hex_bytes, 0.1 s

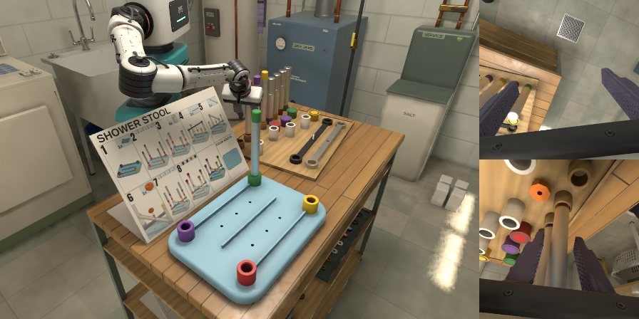R 31 507 1059, 16 82 55, -96 0 28, 46. L 99 278 1510, 0 100 0, 15 0 99, 128. Base. Camera 618, 0 55 83, 100 0 0

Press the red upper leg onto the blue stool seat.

7FC802807800800800A41800800800800800800000800800800
